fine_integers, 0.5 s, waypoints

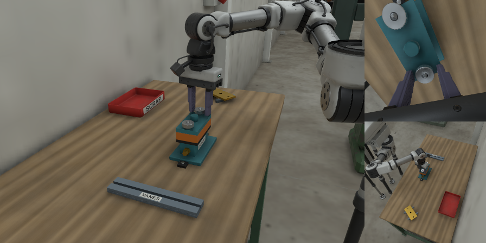R 597 -60 987, 0 0 -100, 98 -20 0, 40. Base. Camera 347 662 1316, 35 -83 -43, -92 -38 -2
59664,-6020,98724,-24285,-19908,-95,4035,0,0,0

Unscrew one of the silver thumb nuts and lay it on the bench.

59636,-5994,98681,-22163,-22244,-11,35,-13,-5,0
